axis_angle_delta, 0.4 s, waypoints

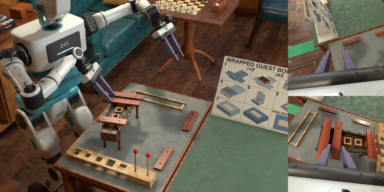R 415 22 157, 54 27 -80, 44 -90 0, 39. L 532 391 253, 61 5 -79, 8 -100 0, 39. Base. Camera 1513 -1022 1196, -54 63 -57, 76 64 -1

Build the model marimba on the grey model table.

right position: -0.2 0.3 13.5; rotation: -0.11 0.03 0.99 16.7
left position: 0.0 0.0 0.0
base: 0.0 0.0 0.0
